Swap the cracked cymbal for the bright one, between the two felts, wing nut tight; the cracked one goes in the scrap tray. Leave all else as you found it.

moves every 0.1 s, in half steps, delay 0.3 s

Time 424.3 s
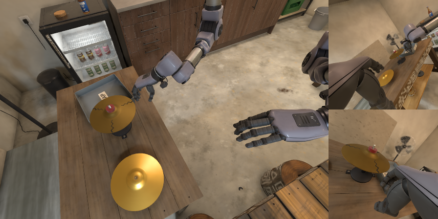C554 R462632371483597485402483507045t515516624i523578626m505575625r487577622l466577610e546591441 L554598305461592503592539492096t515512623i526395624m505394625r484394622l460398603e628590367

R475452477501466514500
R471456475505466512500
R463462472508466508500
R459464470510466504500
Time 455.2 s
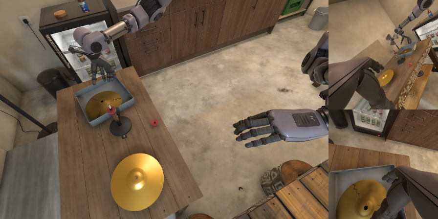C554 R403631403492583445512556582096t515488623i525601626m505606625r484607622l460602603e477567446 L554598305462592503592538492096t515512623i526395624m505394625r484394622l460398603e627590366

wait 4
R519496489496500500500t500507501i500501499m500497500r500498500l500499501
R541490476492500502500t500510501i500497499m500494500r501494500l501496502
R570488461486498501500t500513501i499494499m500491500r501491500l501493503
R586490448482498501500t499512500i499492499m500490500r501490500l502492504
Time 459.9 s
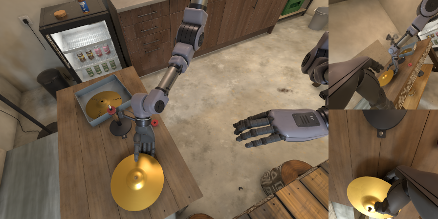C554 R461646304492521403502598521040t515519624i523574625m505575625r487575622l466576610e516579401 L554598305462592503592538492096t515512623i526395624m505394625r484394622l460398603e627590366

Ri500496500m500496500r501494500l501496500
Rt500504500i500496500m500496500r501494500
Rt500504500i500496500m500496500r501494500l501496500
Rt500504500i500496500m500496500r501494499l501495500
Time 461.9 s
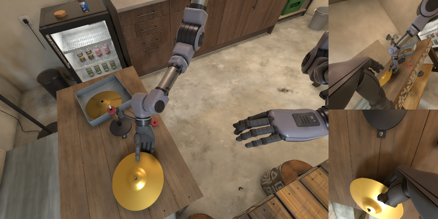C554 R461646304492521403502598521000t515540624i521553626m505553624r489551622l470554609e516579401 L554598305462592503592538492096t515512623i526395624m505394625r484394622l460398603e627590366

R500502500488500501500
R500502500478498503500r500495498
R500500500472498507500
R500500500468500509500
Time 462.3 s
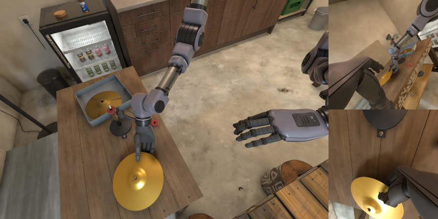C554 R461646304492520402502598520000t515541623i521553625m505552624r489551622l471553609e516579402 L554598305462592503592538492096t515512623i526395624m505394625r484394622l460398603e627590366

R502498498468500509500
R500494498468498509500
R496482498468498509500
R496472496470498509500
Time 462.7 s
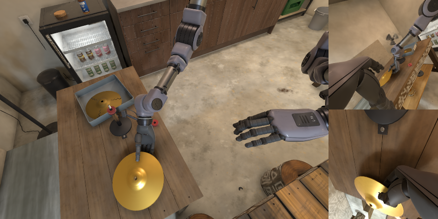C554 R461645304492498400497600499000t515541624i521553625m505552624r489550622l471552609e514580405 L554598305462592503592538492096t515512623i526395624m505394625r484394622l460398603e627590366

R498458494476498509500
R500448498480496509500
R503444520484496505500
R508440546490496504500
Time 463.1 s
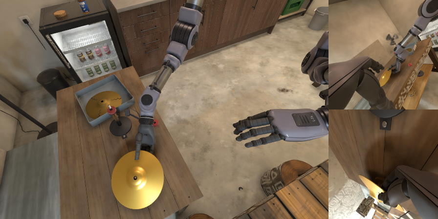C554 R460641303493476403491597477000t515540624i521553625m505551623r489550621l471552609e510580409 L554598305462592503592538492096t515512623i526395624m505394625r484394622l460398603e627590366

R507440568496496502500
R503444578500496502500
R492444582500494502500
R484446583500494500500
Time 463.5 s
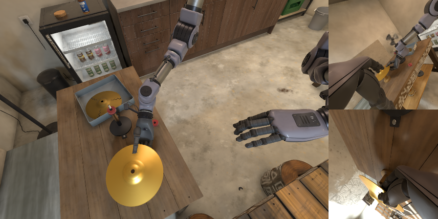C554 R461629309497468405488594469000t515541624i521553625m505551623r489550621l471552609e516587423 L554598305462592504592538492096t515512623i526395624m505394625r484394622l460398603e627590366

R476452583500494500500
R470454585500494502500
R464458585500492502500
R460464582500492500500
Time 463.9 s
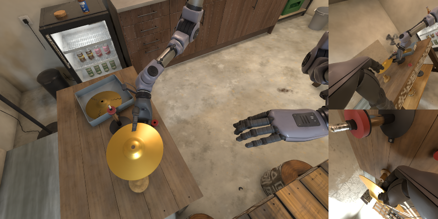C554 R459618327500470405489595470000t515541624i521553625m505551623r489550621l471552609e514589444 L554598305462592504592538492096t515512623i526395624m505394625r484394622l460398603e627590366

R453466578500494500500
R447470578502494500500
R441474575502494502500
R435482573502492502500
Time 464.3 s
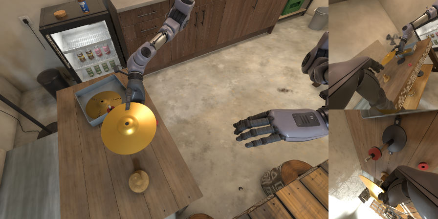C554 R451610344505472404490595471000t515541624i521553625m505551623r489550621l471552609e501581463 L554598305462592504592538492096t515512623i526395624m505394625r484394622l460398603e627590366

R427490565502494500500
R426500555500494500500
R442518538500496500500
R465534520
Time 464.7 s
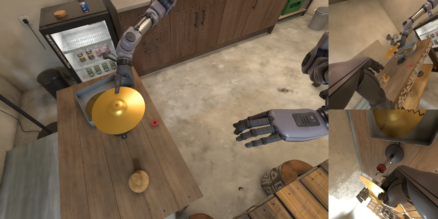C554 R439606360510474404490596473000t515541624i521553625m505551623r489550621l471552609e485565475 L554598305462592504592538492096t515512623i526395624m505394625r484394622l460398603e627590366

R488542507
R498538500
R500522498
hold
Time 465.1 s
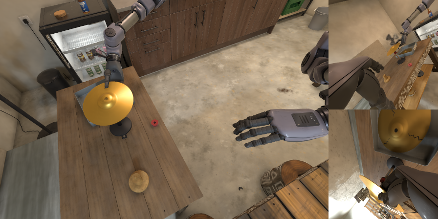C554 R428610367512475404491596474000t515541624i521553625m505551623r489550621l471552609e481565470 L554598305462592503592538492096t515512623i526395624m505394625r484394622l460398603e627590367

hold
hold
R500500500
hold
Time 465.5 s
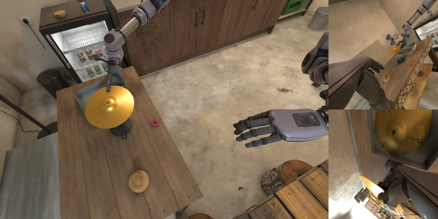C554 R428614367512475404491596474000t515541624i521553625m505551623r489550621l471552609e482566469 L554598305462592503592538492096t515512623i526395624m505394625r484394622l460398603e627590366

hold
R496510500494498500500
R494520500490498500500
R494524498490500500500
R496524498494500500500
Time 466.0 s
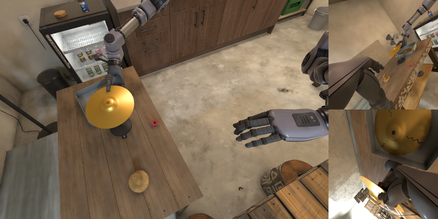C554 R428615367512475404491596474000t515541624i521553625m505551623r489550621l471552609e482567467 L554598305462592503592538492096t515512623i526395624m505394625r484394622l460398603e627590366

R498524500
R500524500
R500524500
R500522498
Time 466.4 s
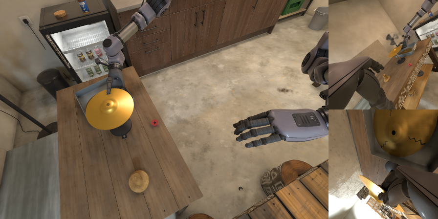C554 R427620367513470406491595469000t515541624i521553625m505551623r489550621l471552609e483569461 L554598305462592503592538492096t515512623i526395624m505394625r484394622l460398603e627590367

R500520498504500498500
R500518498508502496500
R500516500512502495500
R500514500514502493500
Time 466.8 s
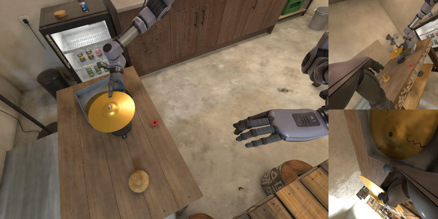C554 R427625367513470405492595469000t515541624i521553625m505551623r489550621l471552609e483571457 L554598305462592503592538492096t515512623i526395624m505394625r484394622l460398603e627590367

R500508500510500494500
R500504500504500498500
hold
hold
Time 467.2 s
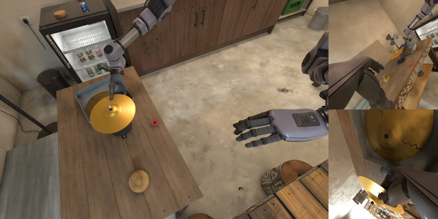C554 R427628367510478403495597478000t515541624i521553625m505551623r489550621l471552609e484571457 L554598305462592503592538492096t515512623i526395624m505394625r484394622l460398603e627590367

R500500502t502522491i499487494m500497499r500498499l500499500
Rt501508498i500495499m500499500r500499500
Rt500499500i500501500m500501500r500501500l500501500
R500500502
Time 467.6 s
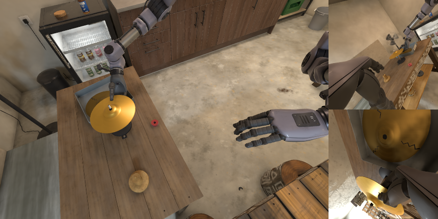C554 R427629367511479403495597478000t515541624i521553625m505551623r489550621l471552609e484571457 L554598305462592503592538492096t515512623i526395624m505394625r484394622l460398603e627590366

Rt500500499i500501499m500501499l500502500
Rt500500499i500501500m500501500r500501500l500502500
Rt500498500i500503500m500503500r500503500l499504500
Rt500493500i501508500m500507501r499507500l498507500
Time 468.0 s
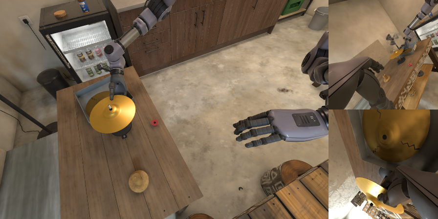C554 R427629367511479403495597478000t515538624i521554625m505553624r489551622l471552609e484571458 L554598305462592503592538492096t515512623i526395624m505394625r484394622l460398603e627590366

Rt500490500i501510500m500511501r499511499l498510500
R500500504t500488500i501512500m500513501r499513500l497513500
R499500520502500500500t500488500i501512500m500513501r499515500
R500502538504500498500t500488500i501512500m500513500l497513500
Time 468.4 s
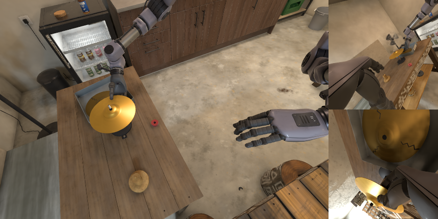C554 R427629367511479403495597478013t515533624i522561625m505559624r488558621l469559609e484571458 L554598305462592503592538492096t515512623i526395624m505394625r484394622l460398603e627590366

R500504552504500498500t500488500i501511500m500512500r499511500l497513500
R498502556504500498500t500488500i501511500m500512500r499512500l497514500
R497490562510500500500t500488500i501511500m500512500r499513500l497512500
R505478564514498505500t500490500i501510500m500510500r499512500l498509500
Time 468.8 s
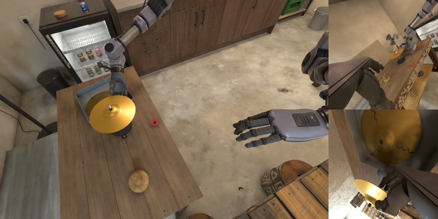C554 R427629374510481402496598480042t515519624i523575625m505575625r487573622l466575609e483569463 L554598305462592504592538492096t515512623i526395624m505394625r484394622l460398603e627590366

R542474550513484521500
R581474526508466536500
R596480506504456546500
R590484498502452550500
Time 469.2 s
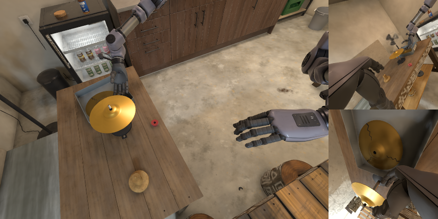C554 R429626386515490402490599488067t515506624i524588625m505588625r486588622l463588609e482561478 L554598305462592504592539492096t515512623i526395624m505394625r484394622l460398603e627590366

R579486489502452552500
R571488485500452552500
R563492481500452552500
R557494478498452552500
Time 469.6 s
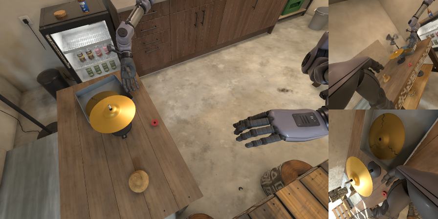C554 R449623387547504412461590483068t515505624i524588625m505589625r485589622l463588609e483555487 L554598305462592504592538492096t515512623i526395624m505394625r484394622l460398603e627590366

R551494476498452552500
R547496474498452552500
R543498472498454552500
R541500468498454552500
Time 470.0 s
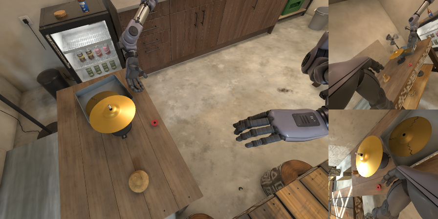C554 R463622384570526433439570463068t515505624i524588625m505589625r485589622l463588609e486557488 L554598305462592503592538492096t515512623i526395624m505394625r484394622l460398603e627590366

R538502466498454552500
R536504466498454552500
R532506465498454552500
R530508463498454552500
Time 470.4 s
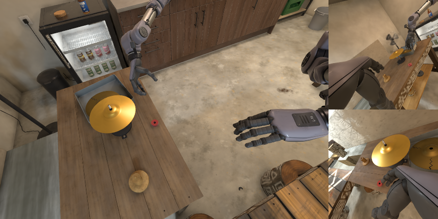C554 R472623378574553457433544440068t515505624i524588625m505589625r485589622l463588609e493567483 L554598305462592503592538492096t515512623i526395624m505394625r484394622l460398603e627590367

R526512459498456552500
R524516457500454554500
R518522455502456554500
R510526450502456556500
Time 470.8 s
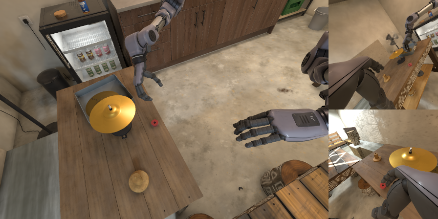C554 R478626371556581481447516416069t515505624i524588625m505589625r485589622l463588609e504579473 L554598305462592503592538492096t515512623i526395624m505394625r484394622l460398603e627590367

R500536444504456554500
R493546440506456554500
R483560441506462548500
R476570449504470540500
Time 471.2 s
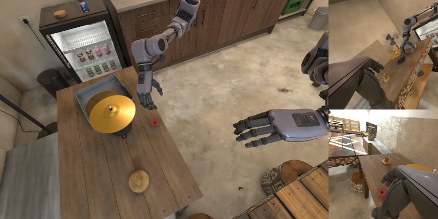C554 R478634360524597495474501403069t515505624i524588625m505589625r485589622l463588609e518589454 L554598305462592503592538492096t515512623i526395624m505394625r484394622l460398603e627590367

R481564469503482524500
R491552488501492512500
R496530500
R500512502
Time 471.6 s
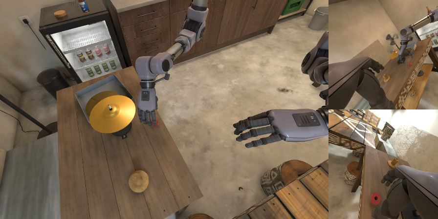C554 R474645351502600500491500400069t515505624i524588625m505589625r485589622l463588609e524591437 L554598305462592503592538492096t515512623i526395624m505394625r484394622l460398603e627590367

hold
hold
R502514500500502500500t500506500i500495500m500496500r500496500l501497500
R502526500t500507500i499494500m500495500r500495500l501495500
R502530500i499494500r500495500
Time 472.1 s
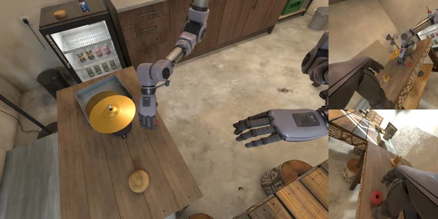C554 R474649351500600500492500400069t515505624i524588625m505589625r485589622l463588609e525591436 L554598305462592503592538492096t515512623i526395624m505394625r484394622l460398603e627590367

R500524500t500505500i499494500m500495500r500495500l501496500
R500514500t500504500i499495500m500495500r500495500l501495500
Rt500504500i500495500r500495500
Rt500504500i500495500m500495500r500495500l501496500
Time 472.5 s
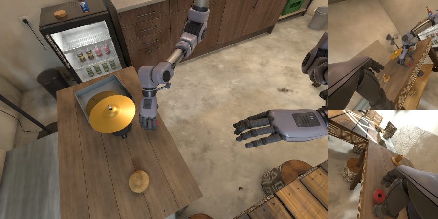C554 R474654351500600500491500400057t515511624i524582625m505584625r486584622l464583609e525591435 L554598305462592503592538492096t515512623i526395624m505394625r484394622l460398603e627590366

R500500500t500504500i500495500m500495500r500495500l501496500
Rt500504500i500496500r500495500l501496500
Rt500504500i500496500m500496500r500495500l501496500
Ri500496500m500496500r500495500l501496500
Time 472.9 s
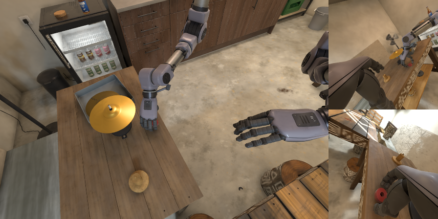C554 R474655351500600500492500400046t515516624i523576625m505578625r486578622l465578609e525591435 L554598305462592503592538492096t515512623i526395624m505394625r484394622l460398603e627590366

Rt500503500i500496500m500496500r500495500l501496500
Rt500503500i500496500m500496500r500495500l501496500
Rt500504500i500496500m500496500r500495500l501495500
Ri500496500m500496500r500495500l501495500
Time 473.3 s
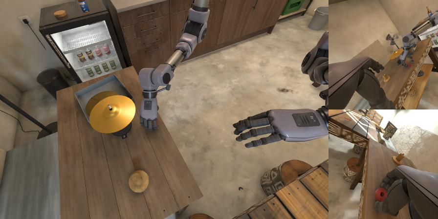C554 R474655351500600500491500400037t515520624i523571625m505573625r487572622l467573609e525591435 L554598305462592503592538492096t515512623i526395624m505394625r484394622l460398603e627590366

Rt500504500i500496500m500496500r500495500l501495500
Rt500499500i500501500m500496500r500495500l501495500
R500496500t500503500i500499500m500501500r500498500l501497500
R500482500498502500500t500509498i500496499m500500499
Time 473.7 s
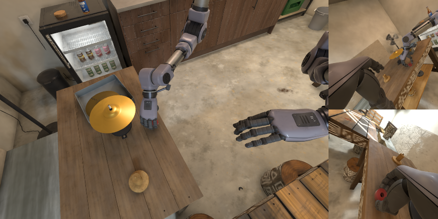C554 R474655351500600500491500400031t515522624i522568625m505569625r488566622l468567610e525591435 L554598305462592503592538492096t515512623i526395624m505394625r484394622l460398603e627590366

R500464502496502502500t501515497i499493498m500499499
R502440508492504508500t501510498i500494499m500497499
R503420514485510513500t501509498i499493498m500495499r500499500l500499500
R501408516481514515500t501509498
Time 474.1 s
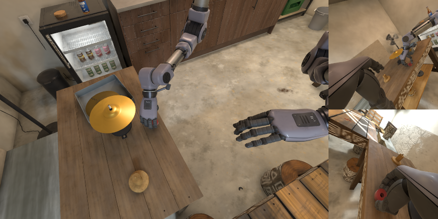C554 R474653351500600499491499400030t515524624i522567625m505569625r488563622l468563609e526591437 L554598305462592503592538492096t515512623i526395624m505394625r484394622l460398603e627590366

R495406516477518517500t501511498i499492498
R483412513477522515500t501513497
R475422513479524513500t501514497
R460434508482528509500i499492498m500495499r500499500
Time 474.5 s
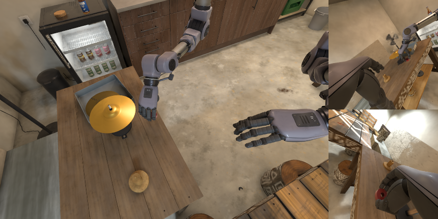C554 R474636354490599488484487402028t515524624i522567625m505568625r488562622l469563609e532591447 L554598305462592504592538492096t515512623i526395624m505394625r484394622l460398603e627590366

R448444504484530503500
R434452499488532497500
R424462495494532490500
R420472491503532484500
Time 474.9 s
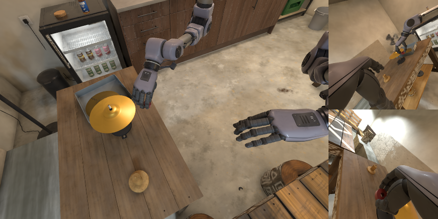C554 R467620355479595477468471410028t515525624i522567625m505568625r488562622l469563609e532591452 L554598305462592504592538492096t515512623i526395624m505394625r484394622l460398603e627590366

R421478487509528482500
R423480485513524481500
R421480483517522479500
R425480481521518479500
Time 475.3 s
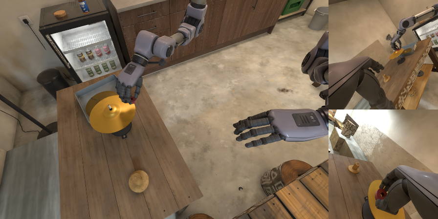C554 R452613354482596480446473420028t515525624i522567625m505568625r488561622l469563609e518589445 L554598305462592503592538492096t515512623i526395624m505394625r484394622l460398603e627590367

R431484481521516479500
R451500486515510487500
R476518493508504494500
R496520500504502498500
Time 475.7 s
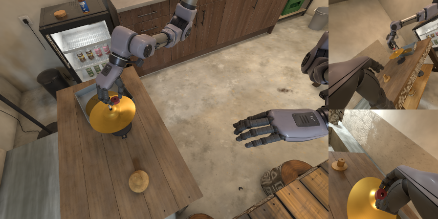C554 R436609351496600494432493427028t515525624i522567625m505568625r488561622l469563609e502583430 L554598305462592503592538492096t515512623i526395624m505394625r484394622l460398603e627590367

hold
hold
hold
hold
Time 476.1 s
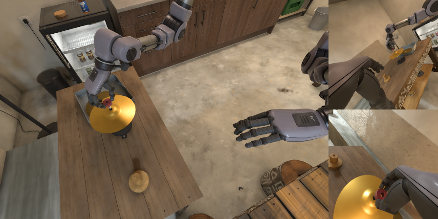C554 R431611349501600500429501430028t515525624i522567625m505568625r488561622l469563609e500582426 L554598305462592503592538492096t515512623i526395624m505394625r484394622l460398603e627590367

hold
hold
R502504498
R504506496
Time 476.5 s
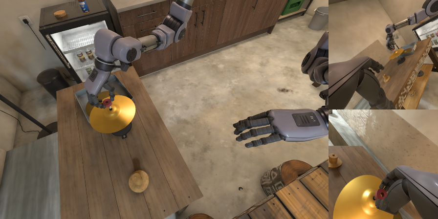C554 R431611349500600500429500430028t515525624i522567625m505568625r488561622l469563609e500582426 L554598305462592503592538492096t515512623i526395624m505394625r484394622l460398603e627590366

R502508496
R500510498
R500514500
R500520502
R500522500t502513497m500494498
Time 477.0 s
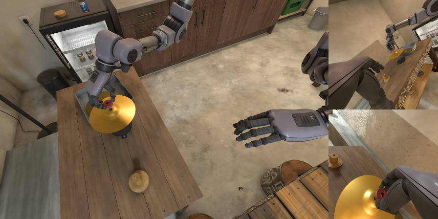C554 R432612349500600500429500430028t515525624i522567625m505568625r488561622l469563609e501582425 L554598305462592503592538492096t515512623i526395624m505394625r484394622l460398603e627590366

R500520500
R500518500
R500514500
R500510500
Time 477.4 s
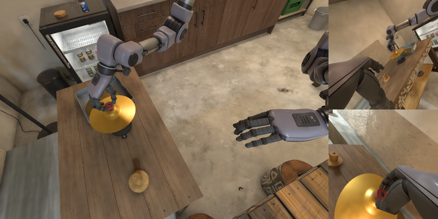C554 R432616349500600500429500430028t515525624i522567625m505568625r488561622l469563609e502582426 L554598305462592503592538492096t515512623i526395624m505394625r484394622l460398603e627590366

R500506500
hold
hold
hold
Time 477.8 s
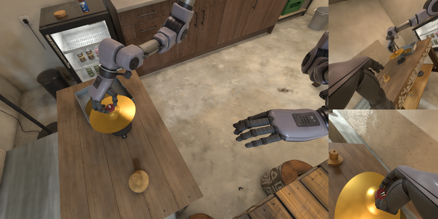C554 R432619349500600500429500430028t516525624i522567625m505568625r488561622l469563609e502583426 L554598305462592503592538492096t515512623i526395624m505394625r484394622l460398603e627590367

Lm500501500
Lm500515500r501508501l500501501
Lm500547485r503538496l504520506
Li500501500m500556465r505563470l511551498
Lm500544453r504555450l512562471
Lm500519463r502530453l508543452
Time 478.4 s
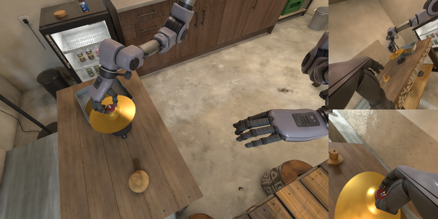C554 R432619349500600500429500430028t516525624i522567625m505568625r488561622l469563609e502583426 L554598305462592503592538492094t515512623i526395624m505412624r485405623l461402605e627590366

Lr500506471l503517461
Lm500501493r500500490l500501482
Lm500501498r500499495l500500495
R500502500t500507499i500496499m500497499 L506510502500496502500t500497501i499508501l500499496
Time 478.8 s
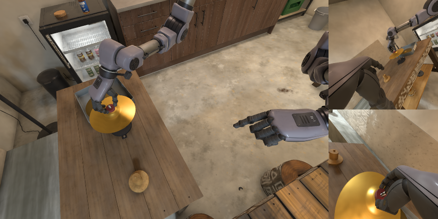C554 R432619349500600500429500430028t516525624i522567625m505568625r488561622l469563609e502583426 L554598305462592503592538492071t515512623i526396624m505456576r489461571l473463566e627590366

Rt499500500i500499500m500499500 L518528507502488504500t500493501i499511501
Rt500499500i500501500m500501500r500501500l500501500 L533550515504480504500t500490501i499513501
L551570526504470504500t500489500i499511500
Rt501500500i500502500m500502500r500502500l500502500 L561580533504466504500t500490500i499511500
